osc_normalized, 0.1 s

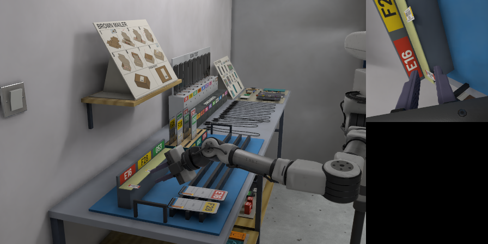R 911 -10 114, 79 -35 -50, -43 28 -86, 23. Camera 894 1137 632, -6 -96 -28, -100 6 -1

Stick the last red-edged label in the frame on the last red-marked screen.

[0.065, 0.042, -0.030, -0.033, 0.013, 0.024, 0.57]
